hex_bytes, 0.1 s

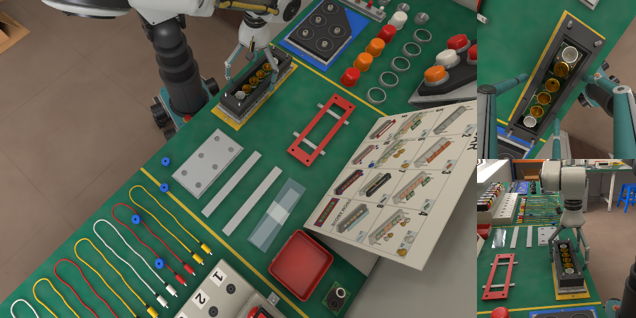R 37 656 528, 0 100 0, -77 0 64, 126, tips 0 -74 200, 58 34 200, -58 34 199. Base. Camera 1483, -1 93 36, 100 1 0

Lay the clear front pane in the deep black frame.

8018007CA8008008004A280080F803800800800800800800800800800
